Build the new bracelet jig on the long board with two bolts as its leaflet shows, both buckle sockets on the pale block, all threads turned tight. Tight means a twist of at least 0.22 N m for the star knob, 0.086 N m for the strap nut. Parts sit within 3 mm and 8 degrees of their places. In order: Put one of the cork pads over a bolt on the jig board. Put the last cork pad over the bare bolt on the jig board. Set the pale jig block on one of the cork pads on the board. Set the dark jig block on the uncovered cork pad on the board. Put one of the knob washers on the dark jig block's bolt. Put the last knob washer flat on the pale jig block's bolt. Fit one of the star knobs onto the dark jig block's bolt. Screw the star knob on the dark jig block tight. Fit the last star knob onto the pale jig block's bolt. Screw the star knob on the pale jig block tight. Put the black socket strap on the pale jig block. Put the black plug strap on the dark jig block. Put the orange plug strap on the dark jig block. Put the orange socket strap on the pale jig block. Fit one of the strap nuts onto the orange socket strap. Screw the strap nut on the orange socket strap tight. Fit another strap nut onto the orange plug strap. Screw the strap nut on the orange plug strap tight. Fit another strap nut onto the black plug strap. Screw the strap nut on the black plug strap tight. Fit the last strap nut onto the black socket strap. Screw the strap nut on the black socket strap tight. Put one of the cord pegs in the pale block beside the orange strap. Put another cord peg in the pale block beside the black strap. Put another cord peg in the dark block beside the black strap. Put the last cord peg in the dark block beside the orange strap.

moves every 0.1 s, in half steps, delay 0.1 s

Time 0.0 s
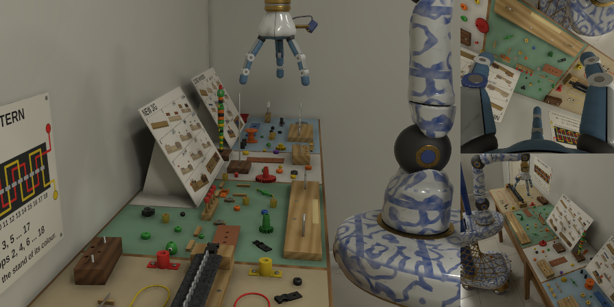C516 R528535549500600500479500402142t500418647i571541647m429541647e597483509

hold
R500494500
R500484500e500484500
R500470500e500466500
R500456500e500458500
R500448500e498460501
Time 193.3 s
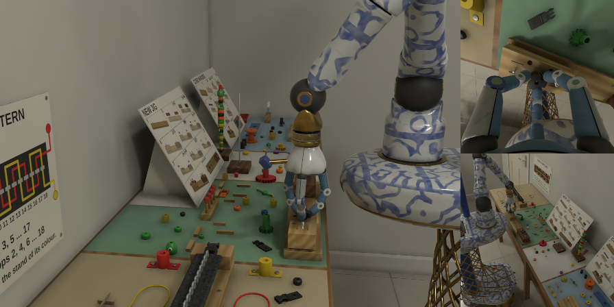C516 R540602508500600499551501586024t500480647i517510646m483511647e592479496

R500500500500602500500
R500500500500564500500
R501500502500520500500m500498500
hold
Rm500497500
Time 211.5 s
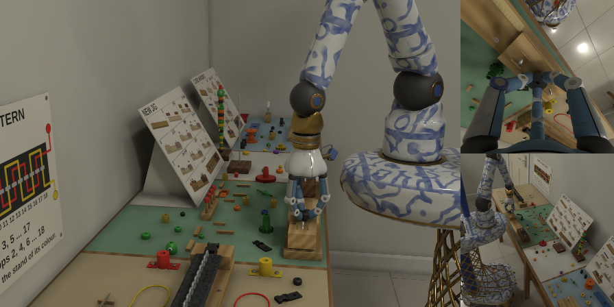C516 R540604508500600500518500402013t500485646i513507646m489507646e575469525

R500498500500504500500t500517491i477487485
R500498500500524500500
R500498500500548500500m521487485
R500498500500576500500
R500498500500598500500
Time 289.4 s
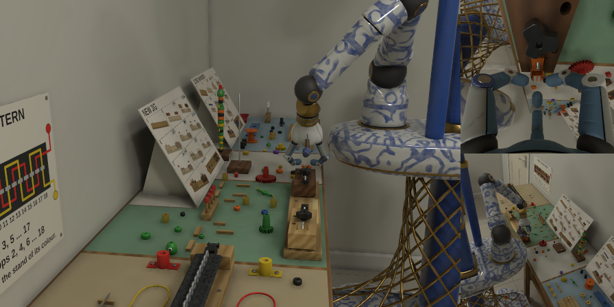C516 R554602602506593536419483556030t500476632i520512631m481511631e609485578

R500474504465500506500
R500482504475500503500m499500500
R500490500487500502500
hold
hold
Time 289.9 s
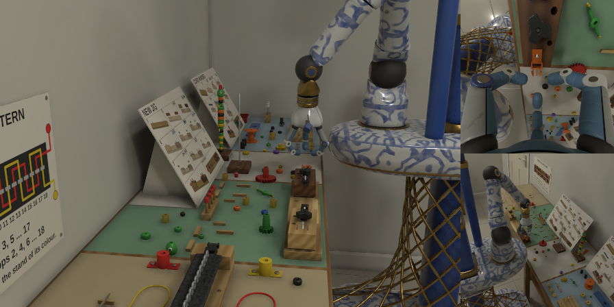C516 R554597602502599514420493559035t500474633i522513632m478513633e607473592

R500500500500500500500
hold
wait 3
R493478519496482497500
R483454539494464496500
R474434557491450495500
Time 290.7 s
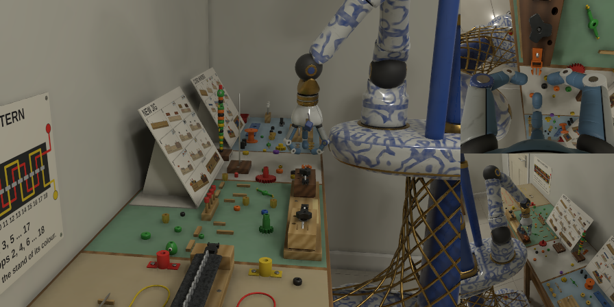C516 R553593605502599512414496551036t500474633i522513632m478513633e606469599

R468424567493438495500
R463420575494430496500
R460424579495430498500
R455430581496432497500
R449434584497430499500
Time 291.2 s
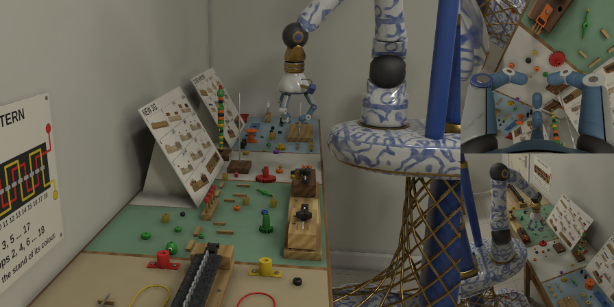C516 R544573625500600505400500492036t500474633i523513632m478513633e607459627

R448438587500430500500
R447442589500432500500
R445446588501432502500
R444448587501432502500e462510485
R440452588502432504500
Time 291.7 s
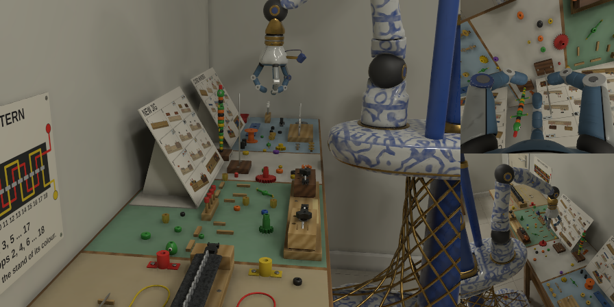C516 R529556649497600501426499432036t500474633i523513632m478513633e602460630

R436462588503432505500
R430470591503428505500
R429480587503428505500
R426490586503430507500
R423496585504432509500
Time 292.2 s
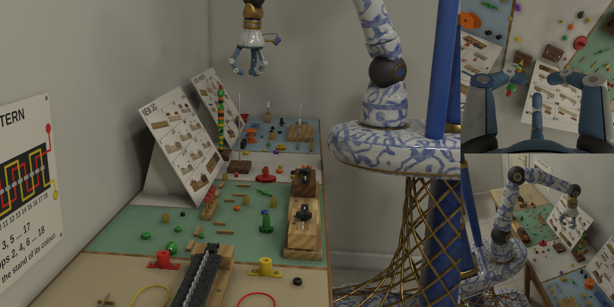C516 R511547673493600499485498401036t500474633i523513632m478513633e581468634

R430500576504440509500
R441502562502450508500e444538540
R459502544502464508500
R474502525503478505500
R487500511502490504500
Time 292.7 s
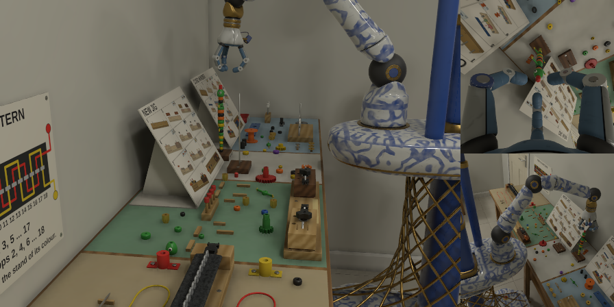C516 R496547691489599497531501405036t500474633i523513632m478513633e567476644

hold
hold
hold
hold
hold
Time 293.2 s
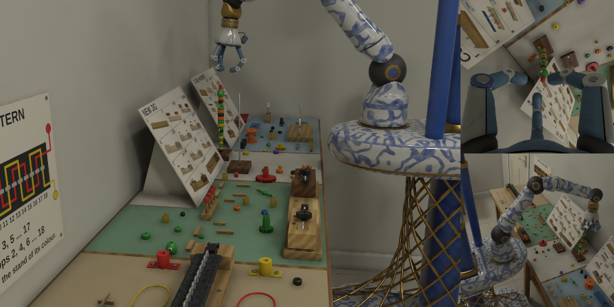C516 R495547691487599497534501406036t500474633i523513632m478513633e567477644

hold
R479512501502498499500
R453524505
R438532505502498499500
R436534504500498500500
R436536504500496500500
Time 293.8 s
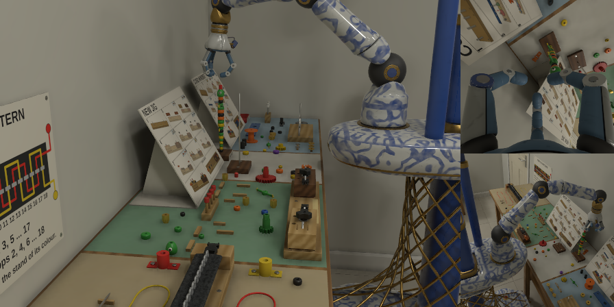C516 R483553692489599498536502407036t500474633i523513632m478513633e557487648

R434538505
R438546505501498502500
R448554503502496504500
R458560500
R468566498
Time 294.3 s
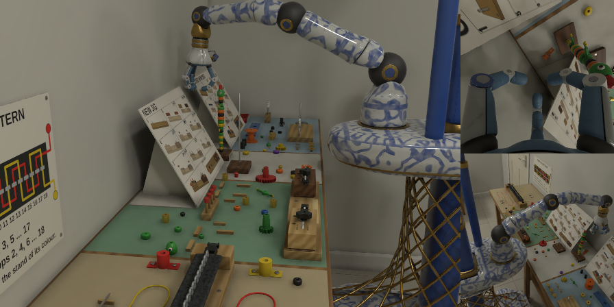C516 R467567693489599498539503408036t500474633i523513632m478513633e546505656

R479572492496500502500
R488572488496502502500
R493572486496506500500e488528488
R496572482495506498500
R498572481495506498500
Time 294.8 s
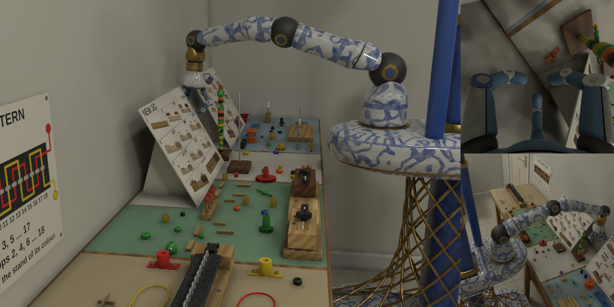C516 R464588689490599495536499407036t500474633i523513632m478513633e542515656

R501572484495508498500
R500570482496512495500
R502570481497514493500
R506570480497516493500
R508564479497518493500
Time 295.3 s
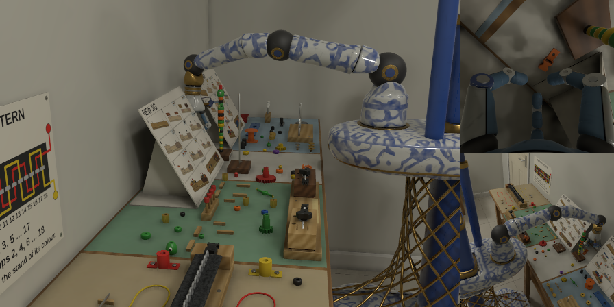C516 R464608684494599492525493403036t500474633i523513632m478513633e539525655

R507548483498514492500
R504530489500510496500
R502514495
hold
hold
